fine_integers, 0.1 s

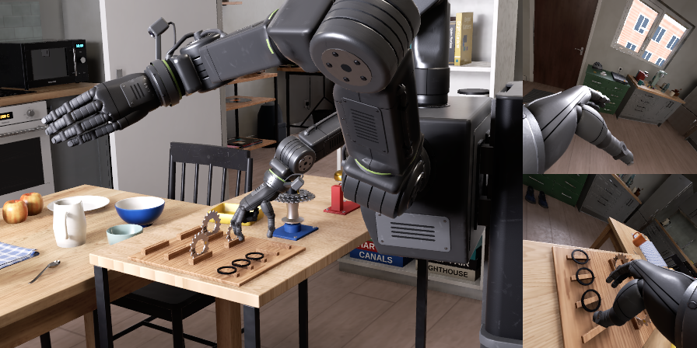R 478 -216 60, 0 0 -100, 87 50 0, 52, tips 12 7 104, 20 72 105, 5 71 105, -8 34 55, -18 33 50. L 450 407 424, 89 4 -45, 4 -100 0, 81, tips 13 10 103, 18 -89 104, 3 -89 105, -11 -90 102, -24 -88 86. Base. Camera -186 1182 567, 41 -88 -23, -91 -41 -3
47787,-21615,6037,15681,27187,-31,5166,1229,709,10420,1970,7155,10525,490,7113,10498,-841,3411,5520,-1810,3303,5011,45023,40662,42397,-26508,-556,-16409,8060,1263,1030,10332,1775,-8899,10427,332,-8948,10526,-1057,-9013,10209,-2366,-8786,8575,0,0,0

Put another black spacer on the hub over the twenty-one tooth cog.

47712,-21085,4677,15725,27204,-10,5202,1234,680,10420,1967,7171,10525,487,7129,10500,-846,3418,5429,-1747,3308,4967,44987,40616,42417,-26491,-550,-16435,8060,1263,1028,10332,1776,-8898,10428,332,-8947,10526,-1057,-9014,10208,-2365,-8786,8575,-6,-9,1
